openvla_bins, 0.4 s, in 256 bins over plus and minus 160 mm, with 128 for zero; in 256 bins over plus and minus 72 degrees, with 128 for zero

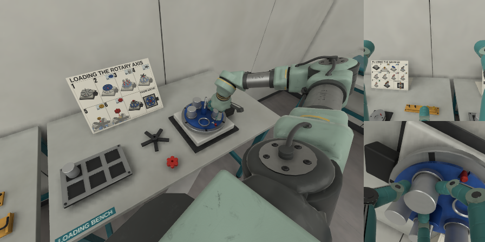R 179 -44 807, 4 41 91, -91 40 -14, 41, tips 0 -30 146, 23 13 146, -26 14 146. L -556 64 -11, -64 -50 58, 67 -73 12, 142, tips 0 82 147, 71 -41 147, -71 -41 147. Base. Head -46 46. Camera 672, 0 -70 -72

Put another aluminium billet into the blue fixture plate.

127 128 128 128 127 127 80 129 112 134 137 134 131 112 143 136 128 128 128 128 128 128 255 128 128 128 128 128 128 128 128 128 128 128 128 128 128
